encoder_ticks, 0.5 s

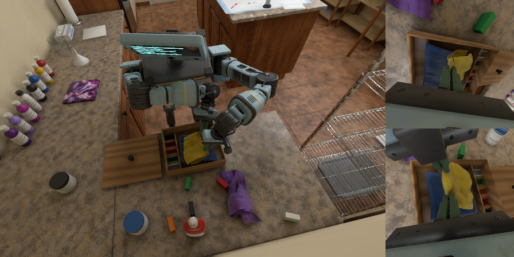R joints 146 -7 -98 97 83 -102 93, 467 57 1016, 56 -30 -77, 0 -93 36, 3. L joints 135 27 -92 85 116 -79 57, 548 56 1013, -5 -36 -93, 0 -93 36, 4. Torso joints 362. Base. Camera 949 -45 1763, -57 7 -82, 19 98 -5
3709,1971,935,3147,2995,889,3102,3,3582,2354,1000,3013,3368,1150,2699,4,362,0,0,2048

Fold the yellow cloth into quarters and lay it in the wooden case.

3630,1934,939,3118,2928,874,3125,3,3549,2391,983,3048,3337,1173,2685,2,363,0,0,2048
